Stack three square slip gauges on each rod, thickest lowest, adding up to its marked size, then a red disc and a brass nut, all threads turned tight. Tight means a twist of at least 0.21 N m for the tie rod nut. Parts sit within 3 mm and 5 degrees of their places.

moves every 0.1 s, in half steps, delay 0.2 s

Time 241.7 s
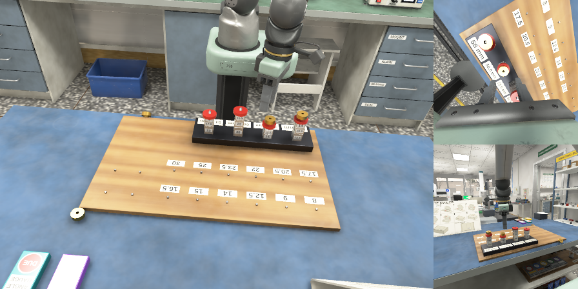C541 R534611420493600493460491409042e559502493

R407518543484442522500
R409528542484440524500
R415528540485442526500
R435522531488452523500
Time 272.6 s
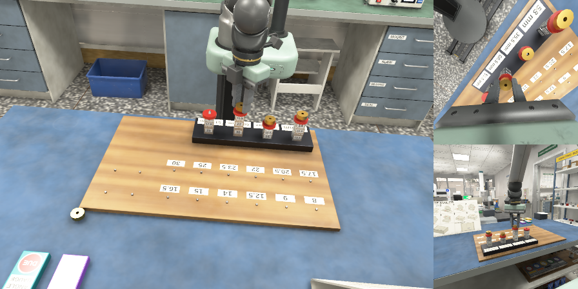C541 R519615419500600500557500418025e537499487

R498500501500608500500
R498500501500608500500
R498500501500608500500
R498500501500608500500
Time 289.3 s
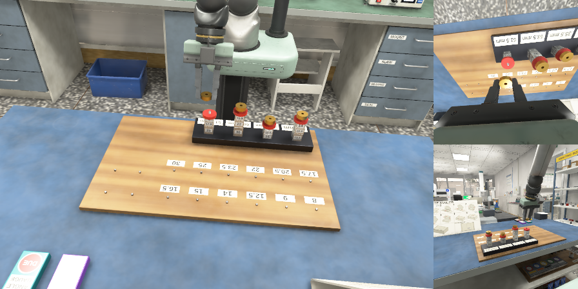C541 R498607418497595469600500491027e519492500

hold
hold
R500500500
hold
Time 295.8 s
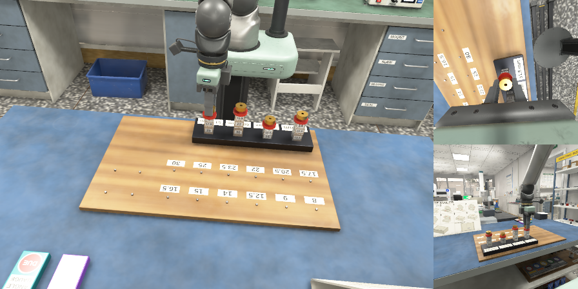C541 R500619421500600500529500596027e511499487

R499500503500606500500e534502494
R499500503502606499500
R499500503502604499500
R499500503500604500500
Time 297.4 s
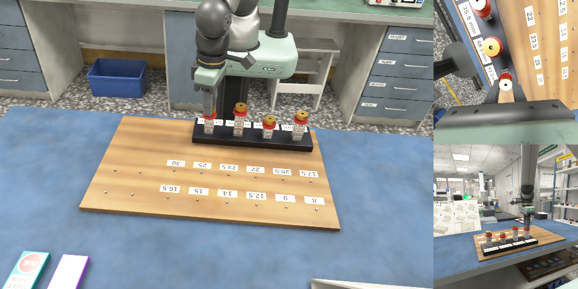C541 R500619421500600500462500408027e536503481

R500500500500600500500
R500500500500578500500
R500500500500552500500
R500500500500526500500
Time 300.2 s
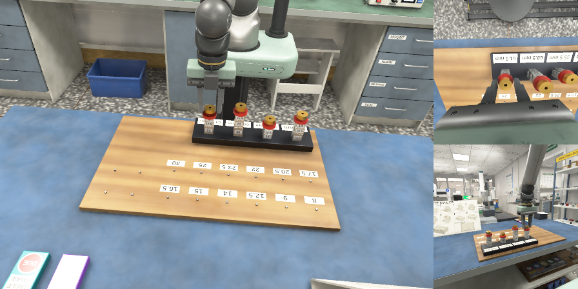C541 R500619421500600500600500509036e520499485

R500500500500396500500
R500500500500396500500
R500500500500398500500
R500500500498398501500
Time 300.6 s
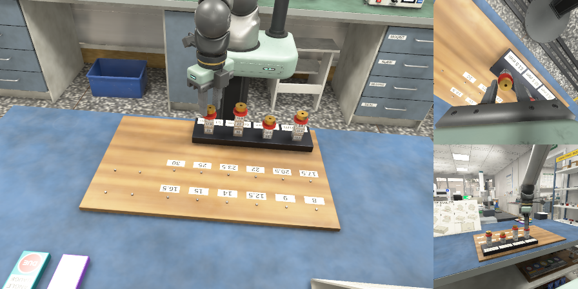C541 R500619421500600500563500577036e514499486

R500500500498396501500
R500500500500400500500
R500500500500424500500
R500500500500450500500
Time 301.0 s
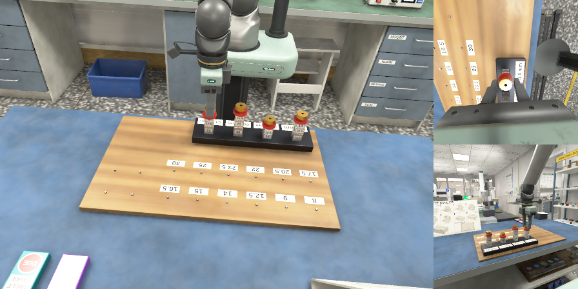C541 R500619421500600500489500599036e508499488

R501500502500474500500
hold
hold
R502500499500504500464
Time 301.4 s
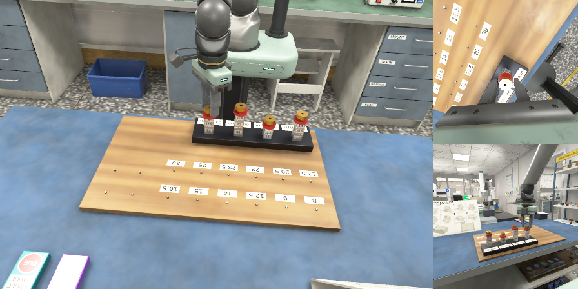C541 R500619421500600500450500586036e505499488

R500500500500510500500
R498500501500524500500
R498500501500540500500
R498500501500566500500
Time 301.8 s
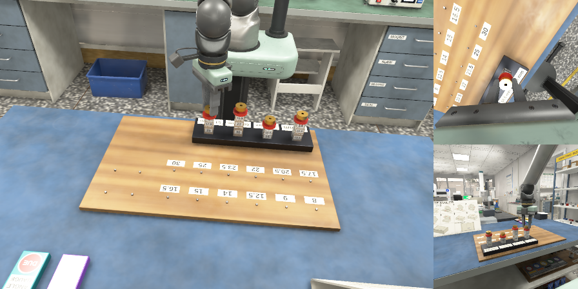C541 R500619421500600500452500588026e505499488

R498500501500592500500
R498500501502602499500
R498500501500604500500
R498500501500604500500
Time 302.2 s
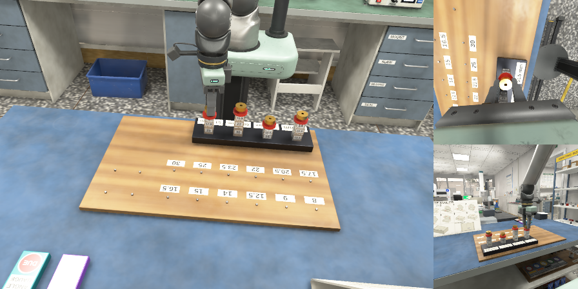C541 R500619421500600500499500600025e509499487

R499500503502604499500
R499500503502604499500e534500492
R499500503502604499500
R499500503502602499500
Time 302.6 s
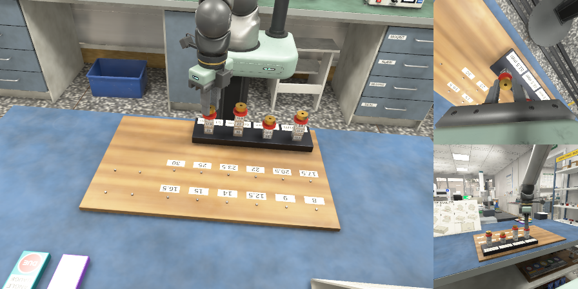C541 R500619421500600499571500571025e514499486

R499500503502602499500
R499500503502604499500
R499500503500604500500
R501500502500604500500
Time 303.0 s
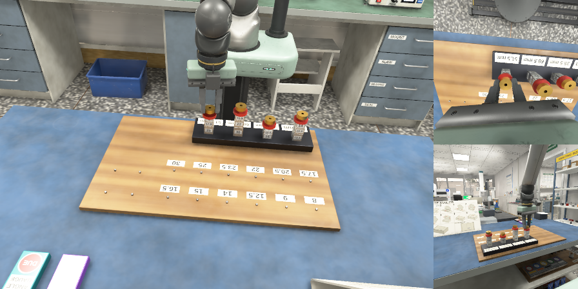C541 R500619421500600500600500500025e521499485

R501500502502604499500
R501500502502604499500
R501500502500604500500
R501500502500602500500
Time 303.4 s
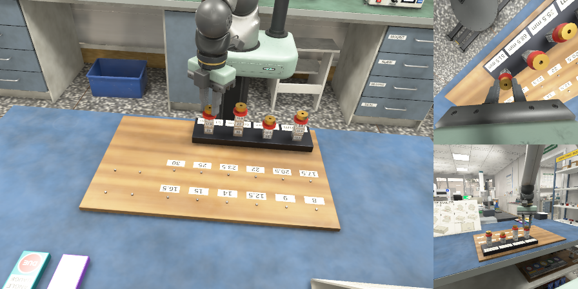C541 R500619421500600500570500428025e527500483

R501500502500602500500
R501500502500604500500
R501500502500604500500
R501500502500602500500e538514488
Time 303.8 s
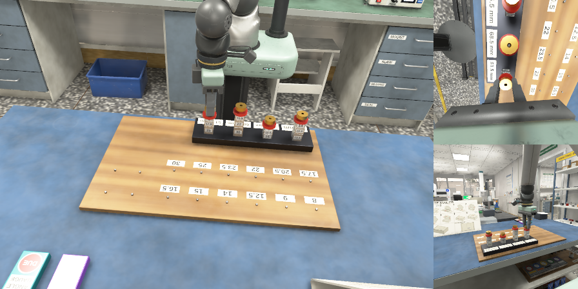C541 R500619421500600500498500400025e533502481

R500500500500604500500
R500500500500604500500
R500500500500598500500
R500500500500576500500
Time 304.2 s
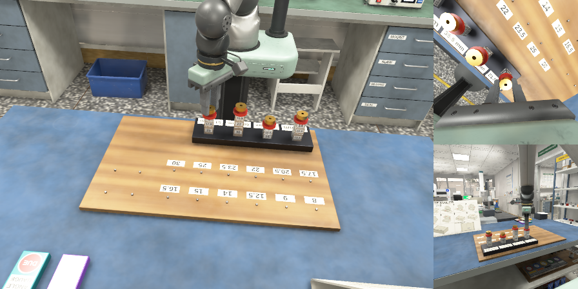C541 R500619421500600500427500431025e541504479

R500500500500550500500
R500500500500526500500
hold
hold
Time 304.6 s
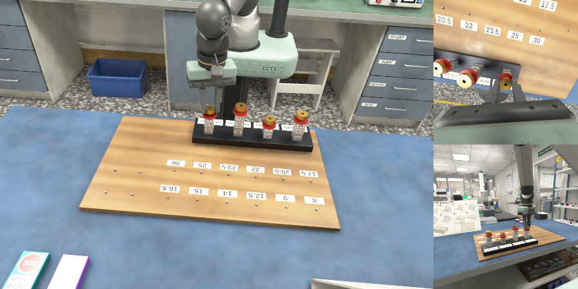C541 R500619421500600500401500483025e547507477

R500500500500496500510
R500500500500488500500
R500500500500468500500
R500500500500444500500
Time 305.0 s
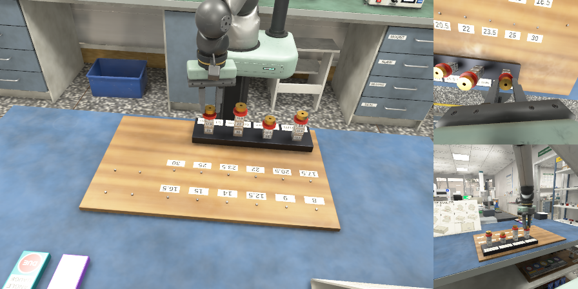C541 R500619421500600500401500486036e547508477

R500500500500418500500
R500500500500400500500
R500500500500394500500
R500500500500392500500
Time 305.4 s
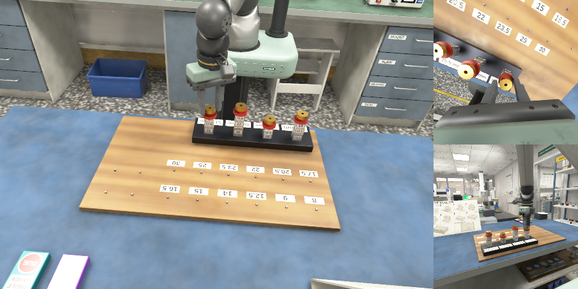C541 R500619421500600500415500447035e543505478

R500500500500392500500
R500500500500392500500
R500500500500392500500
R500500500502392499500
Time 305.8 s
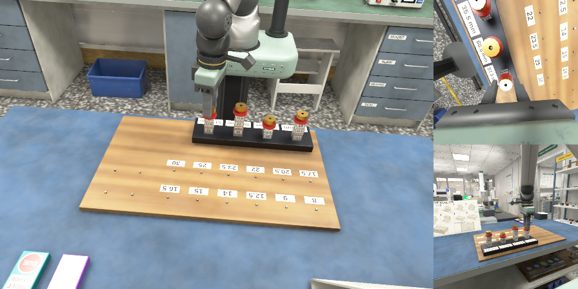C541 R500619421500600500481500402035e534502481

R500500500502392499500
R500500500500392500500
R500500500500392500500e477496508
R500500500500394500500
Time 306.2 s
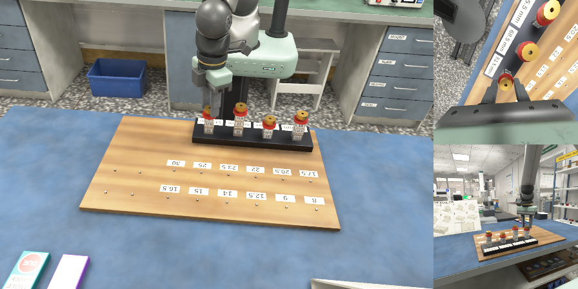C541 R500619421500600500560500420035e527500483

R500500500500394500500
R500498500500392500500
R500500500500392500500
R500500500500392500500
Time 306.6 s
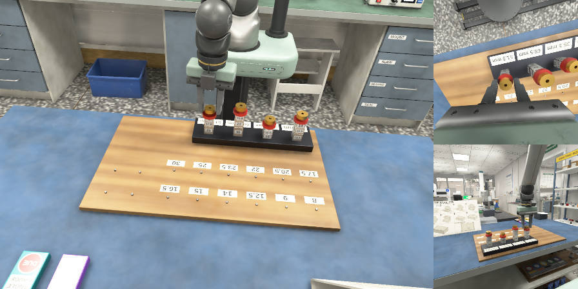C541 R500619421500600500599500489035e521499484

R500500500500392500500
R500500500500392500500
R500500500500392500500
R501500502500392500500
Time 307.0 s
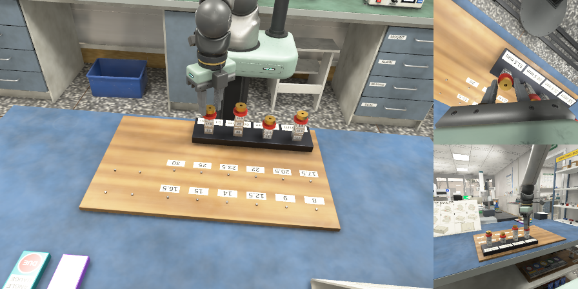C541 R500619421500600500575500566035e515499486

R500500500500392500500
R500500500500392500500
R500500500500392500500
R500500500500396500500
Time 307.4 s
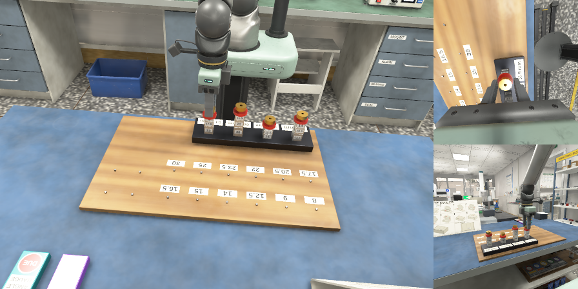C541 R500619421500600500502500600035e509499487

R500500500500412500500e483502501
R500500500500432500500
R502500499500462500500
R498502501500488500500
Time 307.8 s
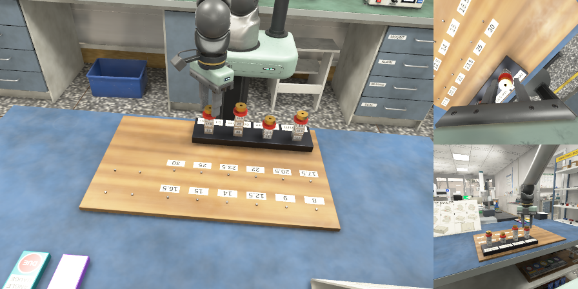C541 R500619421500600500432500573035e503500488

R500500500
hold
R500500500500502500465
R500500500500504500500
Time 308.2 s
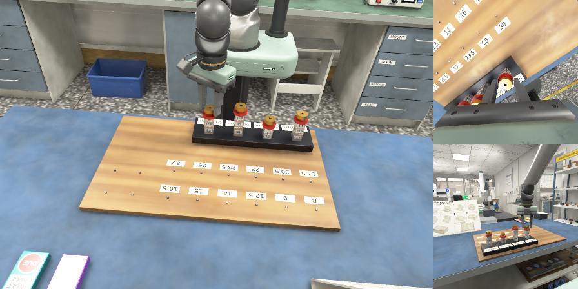C541 R500619421500600500420500560035e502500488

R500500500500512500500
R500500500500532500500
R500500500500556500500
R500500500500582500500
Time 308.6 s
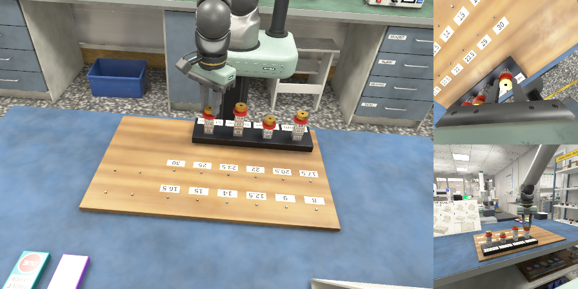C541 R500619421500600500425500566025e502500488

R500500500500600500500
R500500500500606500500
R498500501500608500500
R498500501500608500500
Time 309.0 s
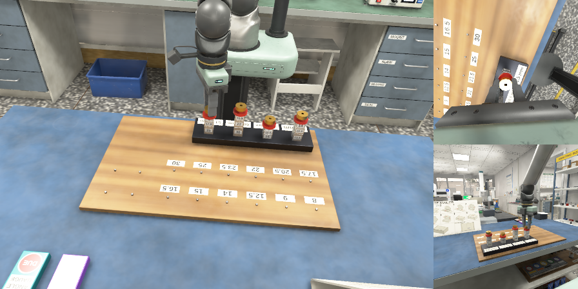C541 R500619421500600500481500598025e507499487

R498500501500608500500
R498500501500608500500
R499500503500608500500
R499500503500608500500
